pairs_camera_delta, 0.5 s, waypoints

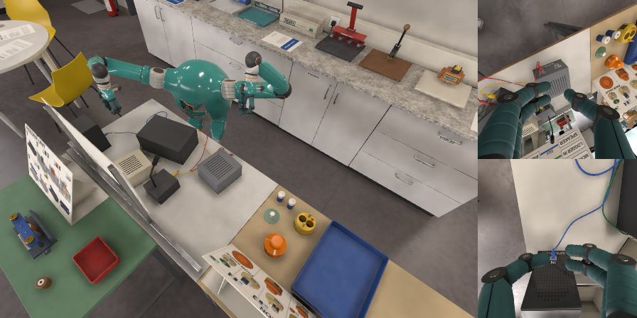R -696 -262 1304, -11 70 71, 83 46 -32, 21, tips 0 -19 130, 12 19 130, -12 18 130. L 31 -218 1122, -14 89 43, 46 44 -77, 19, tips 0 19 145, 12 -18 146, -12 -17 146. Base. Camera 1931, 3 -59 -81

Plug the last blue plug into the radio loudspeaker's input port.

R: position x=+42 y=-68 z=-21 rotation rx=-1.8 ry=-4.1 rz=-2.7 thumb thumb_x=+0 thumb_y=-1 thumb_z=+0 index index_x=+0 index_y=+0 index_z=+0 middle middle_x=+0 middle_y=+0 middle_z=+0 | L: position x=+0 y=+0 z=+0 thumb thumb_x=+0 thumb_y=+0 thumb_z=+0 index index_x=+0 index_y=+0 index_z=+0 middle middle_x=+0 middle_y=+0 middle_z=+0 | base forward=+0 left=+0 turn_left=+0.0
